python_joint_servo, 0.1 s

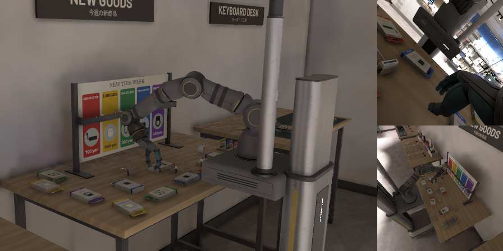R joints -27 61 -14 67 27 95 -166, 416 169 61, -11 1 -99, -99 10 11, 29, tips 13 19 104, 18 60 105, 4 60 106. Torso joints 575. Base. Camera -681 1474 622, 57 -79 -22, -81 -59 3
arm.servo_j([-0.477, 1.063, -0.236, 1.170, 0.464, 1.664, -2.895])
arm.gripper.move(0.029)
arm.move_thumb(0.013, 0.019, 0.104)
arm.move_index(0.018, 0.060, 0.105)
arm.move_middle(0.004, 0.060, 0.106)
torso.move(0.575)
base.move(0.000, 0.000, 0.000)

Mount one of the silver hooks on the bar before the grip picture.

arm.servo_j([-0.475, 1.068, -0.239, 1.144, 0.470, 1.656, -2.876])
